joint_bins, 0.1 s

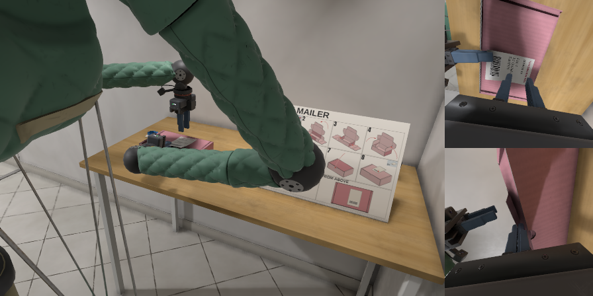R joints 32 29 -94 108 -51 -76 14, 577 43 88, 97 16 -19, -21 5 -98, 0. L joints 43 28 -69 104 50 -95 -24, 655 19 137, 0 0 -100, 100 -1 0, 29. Torso joints 912. Base. Camera -229 -554 562, 82 38 -44, 43 -90 3

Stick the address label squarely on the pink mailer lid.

128 128 128 128 128 128 128 0 125 127 126 123 124 134 126 68 128 128 128 128
